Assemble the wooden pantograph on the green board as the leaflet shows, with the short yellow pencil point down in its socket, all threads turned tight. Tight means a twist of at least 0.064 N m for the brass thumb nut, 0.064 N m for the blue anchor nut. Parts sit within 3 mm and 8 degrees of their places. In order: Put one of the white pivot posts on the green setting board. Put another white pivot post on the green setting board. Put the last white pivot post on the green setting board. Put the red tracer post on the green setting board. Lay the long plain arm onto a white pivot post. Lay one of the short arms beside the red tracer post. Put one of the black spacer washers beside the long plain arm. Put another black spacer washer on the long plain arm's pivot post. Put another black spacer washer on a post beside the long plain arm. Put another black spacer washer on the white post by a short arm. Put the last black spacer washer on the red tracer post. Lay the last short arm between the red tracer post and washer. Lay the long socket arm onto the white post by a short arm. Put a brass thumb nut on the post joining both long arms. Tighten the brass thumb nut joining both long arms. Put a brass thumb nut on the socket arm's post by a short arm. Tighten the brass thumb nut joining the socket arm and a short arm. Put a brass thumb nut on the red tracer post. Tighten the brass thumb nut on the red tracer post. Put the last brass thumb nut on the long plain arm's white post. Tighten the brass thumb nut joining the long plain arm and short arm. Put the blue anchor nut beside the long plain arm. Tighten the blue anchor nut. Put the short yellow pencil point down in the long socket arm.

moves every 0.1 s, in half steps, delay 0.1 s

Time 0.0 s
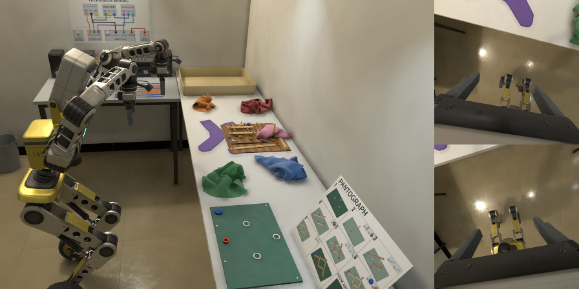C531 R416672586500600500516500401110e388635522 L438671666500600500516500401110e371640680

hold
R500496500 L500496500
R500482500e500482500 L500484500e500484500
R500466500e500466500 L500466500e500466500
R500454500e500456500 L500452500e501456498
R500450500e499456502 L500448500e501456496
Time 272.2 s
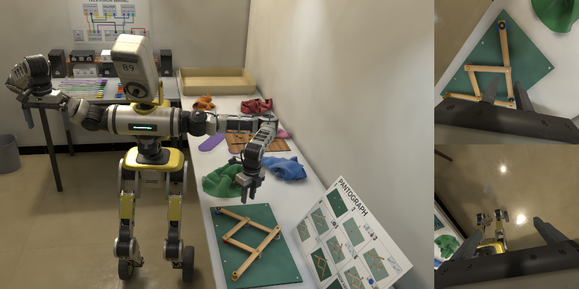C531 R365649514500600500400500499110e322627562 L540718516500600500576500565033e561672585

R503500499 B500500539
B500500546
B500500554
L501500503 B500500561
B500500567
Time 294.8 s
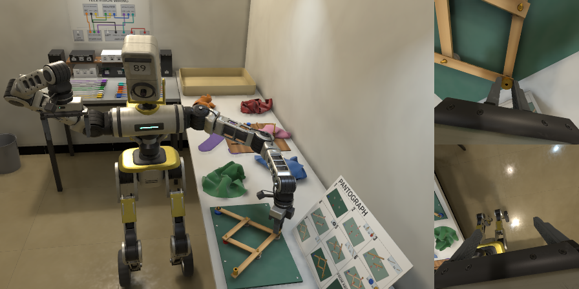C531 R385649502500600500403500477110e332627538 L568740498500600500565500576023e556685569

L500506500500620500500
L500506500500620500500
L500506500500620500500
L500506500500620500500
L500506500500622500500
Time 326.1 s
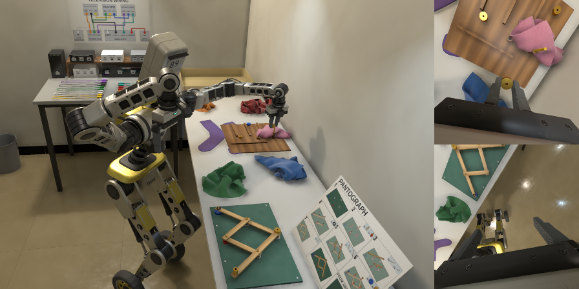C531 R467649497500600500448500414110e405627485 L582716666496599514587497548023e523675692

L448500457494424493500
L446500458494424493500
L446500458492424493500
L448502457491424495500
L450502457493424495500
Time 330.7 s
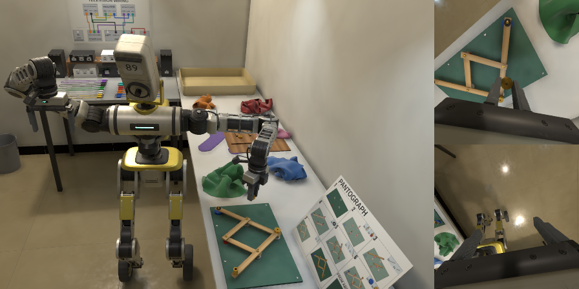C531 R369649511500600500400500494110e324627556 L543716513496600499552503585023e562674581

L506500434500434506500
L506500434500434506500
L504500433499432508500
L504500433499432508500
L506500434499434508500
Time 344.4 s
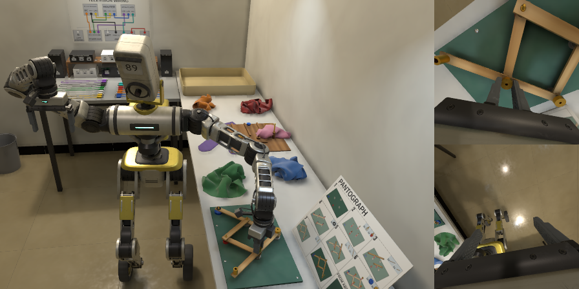C531 R369649511500600500400500494110e324627556 L547740473500600499562501578023e547685545

L501506503500620500500
L501506503500622500500
L501506503501622498500e501492496
L502506501501620498500
L502506501503620499500
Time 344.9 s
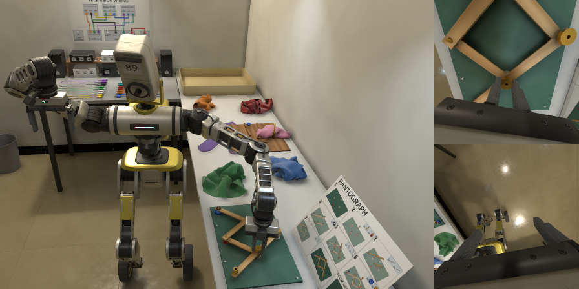C531 R369649511500600500400500494110e324627556 L547740473500600499595500470023e547684545

L502506501502620501500
L501506503500620500500
L501506503500620500500
L502506501501620498500
L502506501501620498500
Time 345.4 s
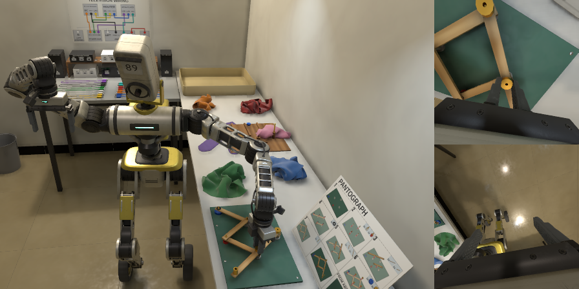C531 R369649511500600500400500494110e324627556 L547740473500600500518500402023e547683545

L502506501500622500500
L502506501500622500500
L502506501500620500500
L500506500501620498500
L500506500501612498500
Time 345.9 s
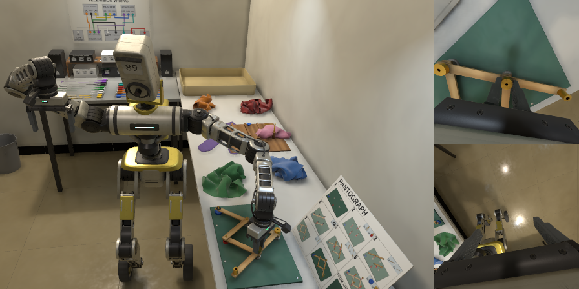C531 R369649511500600500400500494110e324627556 L547740473500600500428500431023e548683545

L500506500500572500500
L500506500500528500500
hold
hold
L500502500502502501511
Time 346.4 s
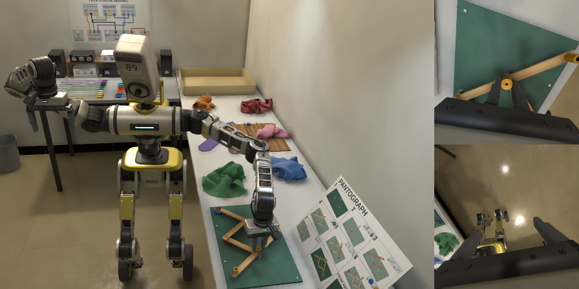C531 R369649511500600500400500494110e324627556 L547740473500600500403500478023e548683545

L500500500502494501500
L500498500500452500500
L500498500498406499500
L500500500500386500500
L500500500500382500500
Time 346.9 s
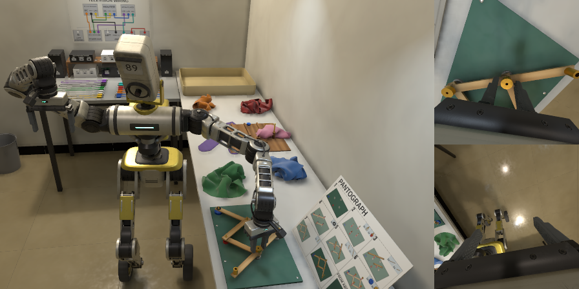C531 R369649511500600500400500494110e324627556 L547740473500600500422500438034e547683545

L500500500500380500500
L500500500500380500500
L500500500500382500500e500498500
L500500500500382500500
L500500500500380500500
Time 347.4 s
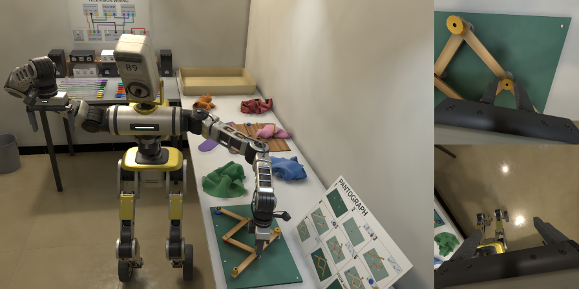C531 R369649511500600500400500494110e324627556 L547740473500600500508500400034e547683545

L500500500500380500500
L500500500500382500500
L500500500500382500500
L500500500500382500500
L500500500500380500500
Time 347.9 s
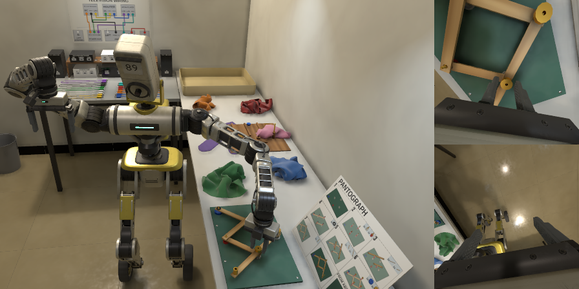C531 R369649511500600500400500494110e324627556 L547740473499600500592501462034e547684545

L500500500501380498500
L500500500501382498500
L498500499500382500500
L500500500500380500500
L500500500500380500500e501496498
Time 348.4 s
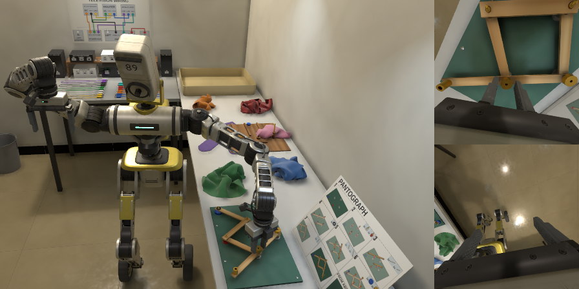C531 R369649511500600500400500494110e324627556 L547740473500600500569500573034e547685545

L500500500500382500500
L500500500500382500500
L500502500500380500500
L500500500500380500500
L500500500500382500500
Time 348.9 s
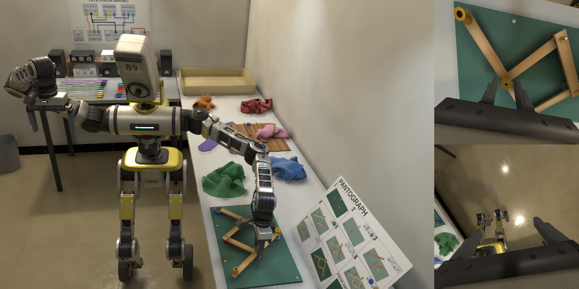C531 R369649511500600500400500494110e324627556 L547740473500600500467500594034e547685545

L500500500500382500500
L500500500500388500500
L500500500500430500500
L500500500500474500500
hold
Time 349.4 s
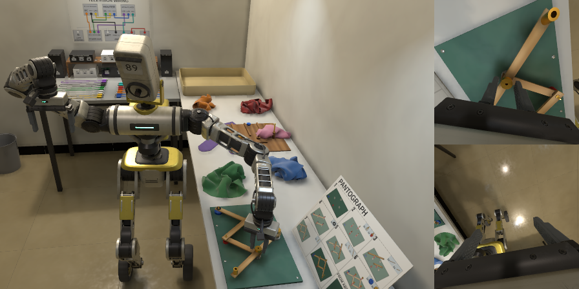C531 R369649511500600500400500494110e324627556 L547740473500600500407500537034e547686545

hold
L500500500500500500467
hold
hold
hold
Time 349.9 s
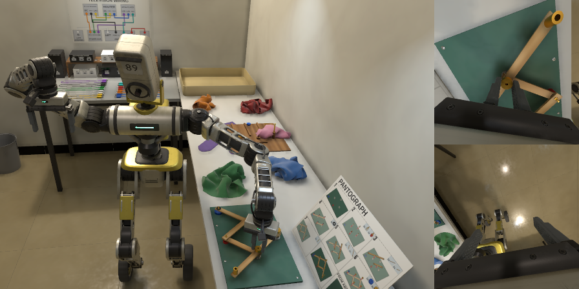C531 R369649511500600500400500494110e324627556 L547740473500600500407500536024e547686545

hold
L500504500
L500506500500508500500
L500508500500550500500
L500508500502594501500
L502508501502614501500
L500506500500618500500
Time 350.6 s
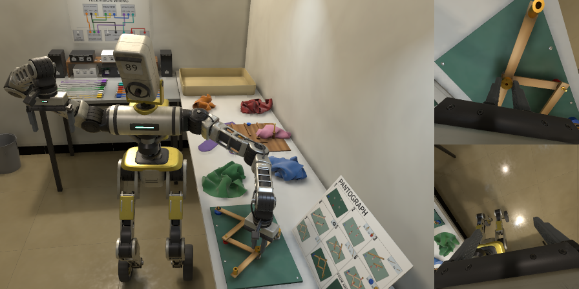C531 R369649511500600500400500494110e324627556 L547740473500600500425500566023e547686545

L500506500498620499500
L500506500500622500500
L500506500500620500500
L500506500500620500500
L500506500500620500500
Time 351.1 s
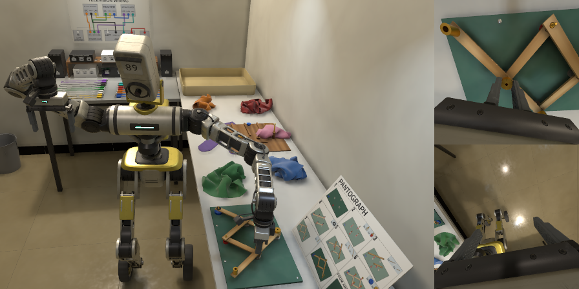C531 R369649511500600500400500494110e324627556 L547740473500600500533500594023e547685545

L500506500500620500500
L500506500500622500500
L500506500500622500500
L500506500500620500500
L499506502500620500500
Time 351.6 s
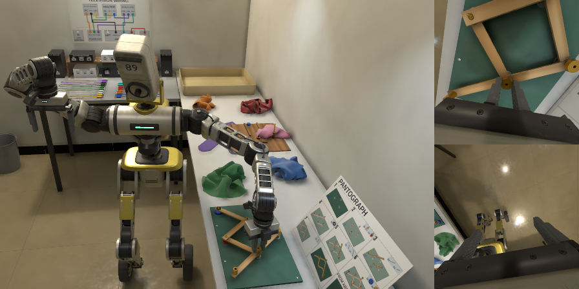C531 R369649511500600500400500494110e324627556 L547740473500600500599500513023e547684545

L499506502500620500500
L500506500500620500500
L500506500502620501500
L500506500502620501500
L499506502500622500500
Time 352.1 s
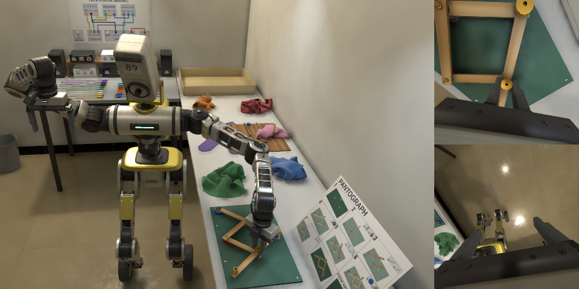C531 R369649511500600500400500494110e324627556 L547740473500600500558500418023e547684545

L501506503499622502500
L502506501502620501500
L500506500502620501500
L500506500500620500500
L499506502500620500500
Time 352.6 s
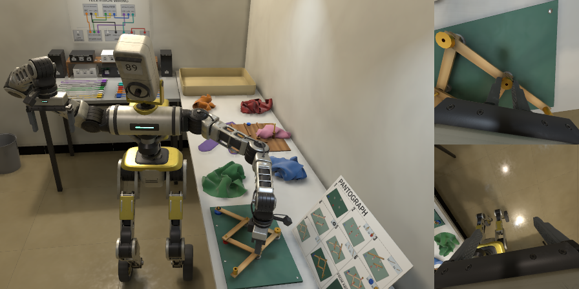C531 R369649511500600500400500494110e324627556 L547740473500600500464500407023e547683545

L500506500501620498500
L500506500501612498500
L502506501502572501500
L502506501502528501500
hold
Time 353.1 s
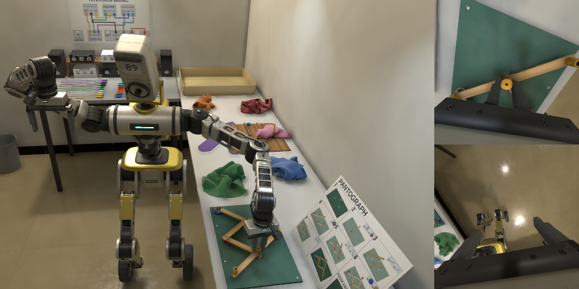C531 R369649511500600500400500494110e324627556 L547740473500600500403500477023e547683545

hold
L499502502500502500511
L499500502500494500500e503490499
L500498500500452500500e501494498
L500496500500406500500
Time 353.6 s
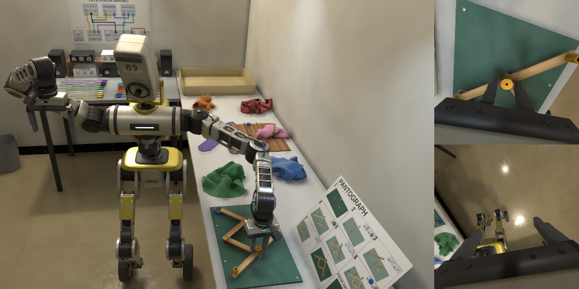C531 R369649511500600500400500494110e324627556 L547741473500600500403500476034e548682545

L500500500500386500500
L500500500500382500500
L500500500500380500500
L500500500500380500500
L500500500500380500500
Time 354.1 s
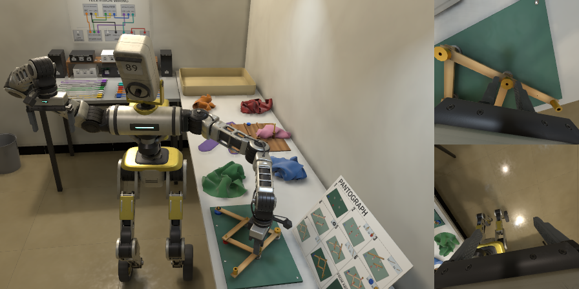C531 R369649511500600500400500494110e324627556 L547740473500600500476500403034e547683545

L500500500500382500500
L500502500500382500500
L500502500500380500500
L500500500500380500500
L500500500500382500500
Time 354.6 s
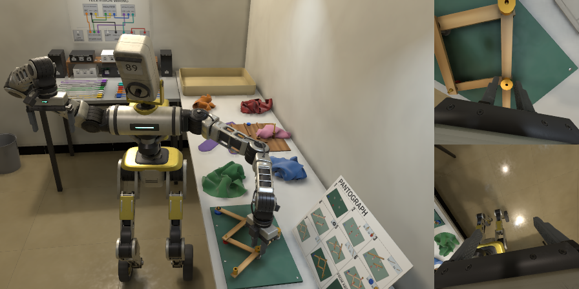C531 R369649511500600500400500494110e324627556 L547740473500600500576500435034e547684545

L500500500500382500500
L500500500500380500500e501498503
L500500500500380500500
L500500500500382500500
L500500500500382500500
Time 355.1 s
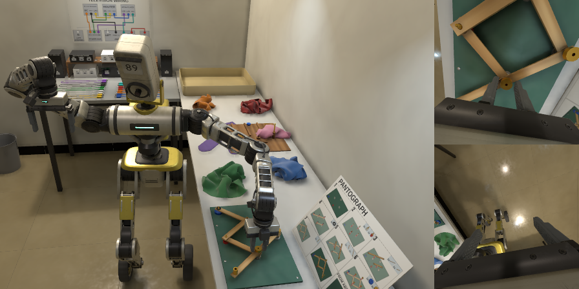C531 R369649511500600500400500494110e324627556 L547740473500600500596500527034e547684545

L500500500500380500500
L500500500500380500500
L500500500500382500500
L500500500500382500500
L500500500500380500500
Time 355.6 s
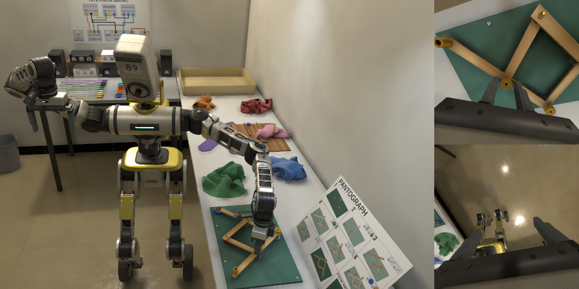C531 R369649511500600500400500494110e324627556 L547740473500600499520501598034e547685546

L500500500500380500500
L498500499500382500500
L500500500502382501500
L500500500502388501500
L500500500500428500500e501496503
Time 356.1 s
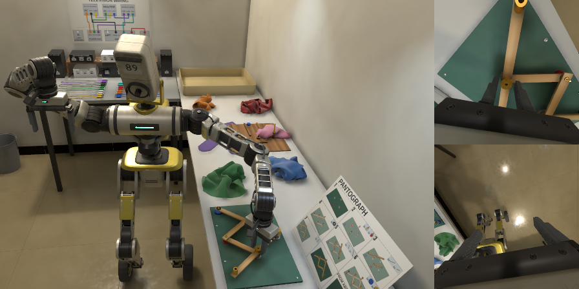C531 R369649511500600500400500494110e324627556 L547740473500600500422500563034e547686545

hold
L502500501500496500500
hold
L500500500500500500467
hold
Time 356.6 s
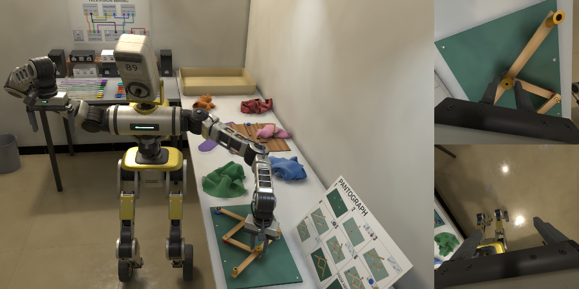C531 R369649511500600500400500494110e324627556 L547740473500600500406500535034e547686545

hold
hold
hold
L500504500
L500506500500508500500
L500506500500550500500
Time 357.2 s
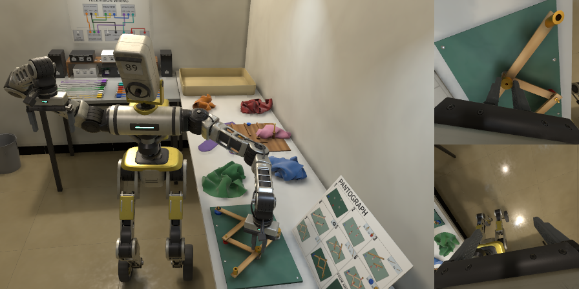C531 R369649511500600500400500494110e324627556 L547740473500600500407500537024e547686545

L500506500500594500500
L500506500500614500500
L500506500500618500500
L500506500500620500500
L500506500500622500500
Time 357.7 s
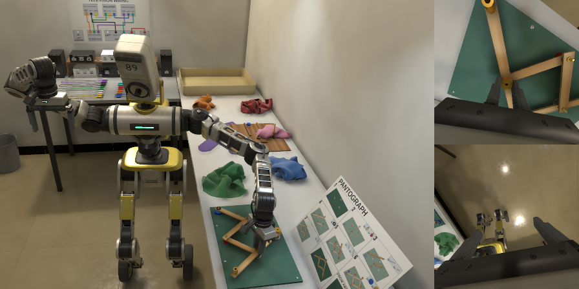C531 R369649511500600500400500494110e324627556 L547740473500600499478501598023e547685545

L500506500500622500500
L499506502501620498500
L499506502501620498500
L499506502502620501500
L500506500502620501500
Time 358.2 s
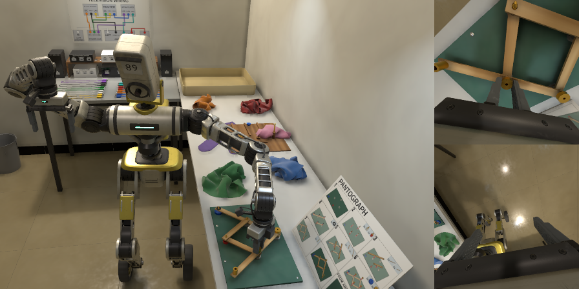C531 R369649511500600500400500494110e323627556 L547740473500600499570500572023e547685545

L500506500502622501500
L499506502500622500500
L501506503500620500500
L501506503500620500500
L502506501501620498500
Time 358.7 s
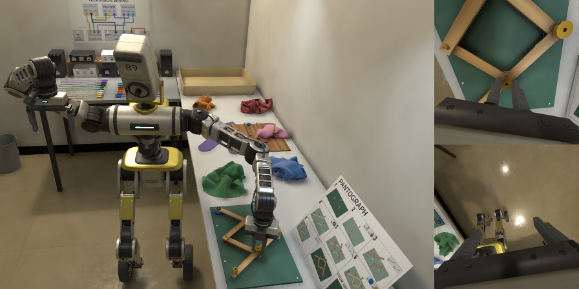C531 R369649511500600500400500494110e324627556 L547740473499600499596500471023e547684545

L502506501501620498500
L502506501503620499500
L502506501503622499500
L502506501500622500500
L502506501500620500500
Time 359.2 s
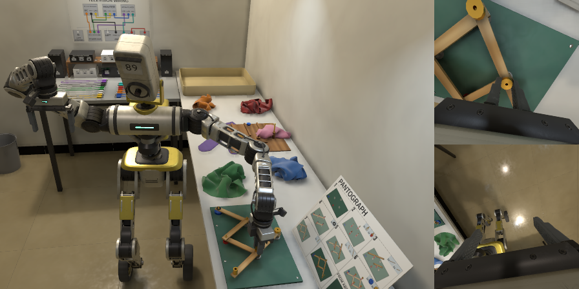C531 R369649511500600500400500494110e324627556 L547741473500600500507500400023e547684545

L502506501500620500500
L502506501501620498500
L502506501501620498500
L502506501500620500500
L500506500500612500500
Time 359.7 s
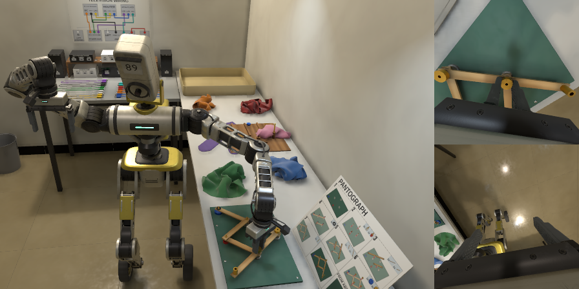C531 R369649511500600500400500494110e324627556 L547741473500600500415500448023e547683545

L500506500501572498500
L500506500501530498500
hold
hold
L500502500500500500511
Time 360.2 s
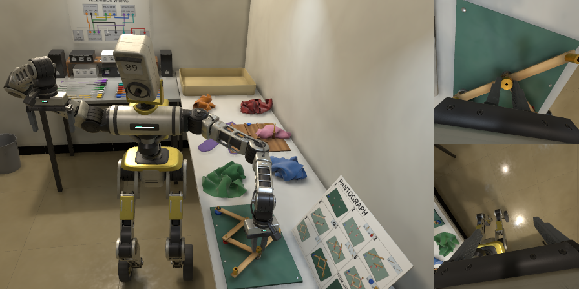C531 R369649511500600500400500494110e324627556 L547741473500600500402500478023e547683545

L500498500500492500500
L500494500500452500500
L500488500500408500500e501490498
L500488500500386500500
L500490500500380500500
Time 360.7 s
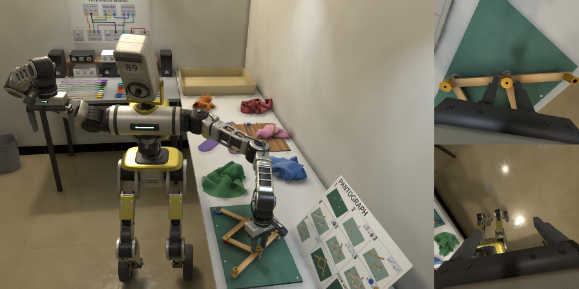C531 R369649511500600500400500494110e324627556 L547739473500600500429500430034e548682545

L500494500500380500500
L500498500500380500500
L500500500500382500500
L500500500500382500480
L500500500500380500500
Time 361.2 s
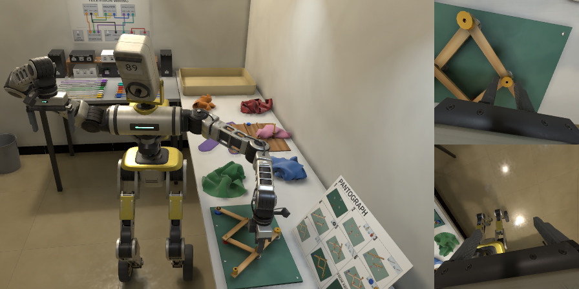C531 R369649511500600500400500494110e324627556 L547738473500600500519500402034e547682545

L500500500500380500500
L500500500500382500500
L498500499500382500500
L498500499500380500500
L500502500500380500500
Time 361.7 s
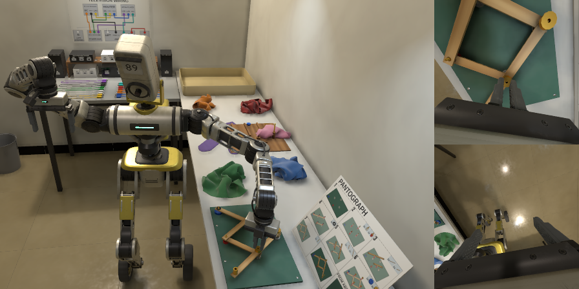C531 R369649511500600500400500494110e324627556 L547738473499600500599501484014e547683545

L502502501501380498500
L502500501501382498500
L498498499500382500500
L500500500500380500500
L500500500500380500500
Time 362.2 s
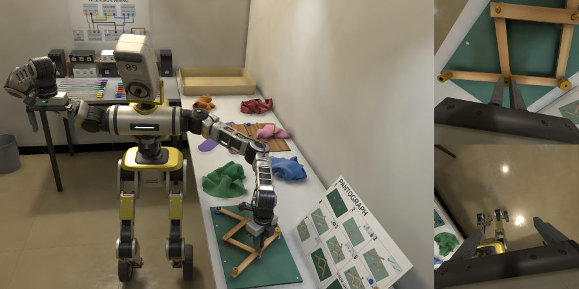C531 R369649511500600500400500494110e324627556 L547738473500600500568500573014e547684545

L500500500500382500500e502496501
L500500500500382500500
L500500500500380500500
L500500500500380500500
L500500500500382500500
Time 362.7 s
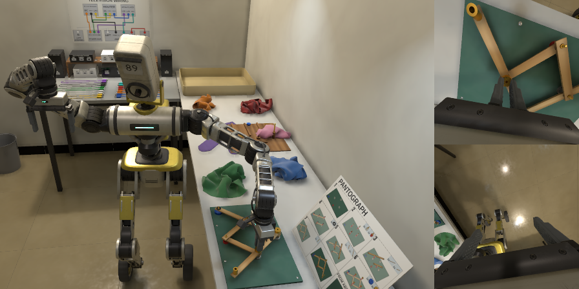C531 R369649511500600500400500494110e324627556 L547738473500600500466500594014e547684545

L500502500500382500500
L500504500500388500500
L500506500500430500500
L500508500500474500500
L500514500
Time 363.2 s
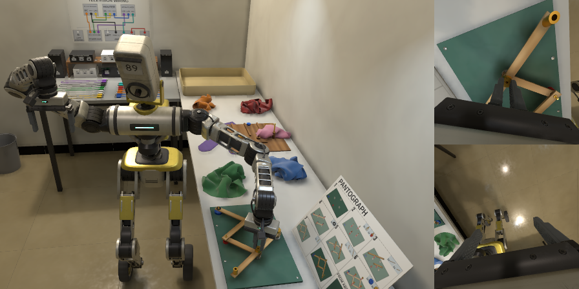C531 R369649511500600500400500494110e324627556 L547739473500600500407501536014e547685545

L500518500
L500520500
hold
hold
L500524500502550501500
L500526500502598501500
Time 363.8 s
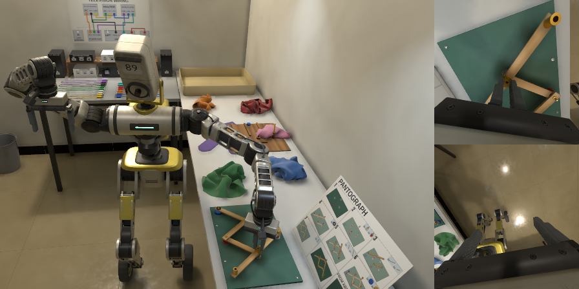C531 R369649511500600500400500494110e324627556 L547739473500600499412501547014e547686545

L500530500502620501500
L500532500502622501500
L499534502503622499500
L499538502501622498500
L499538502502622501500
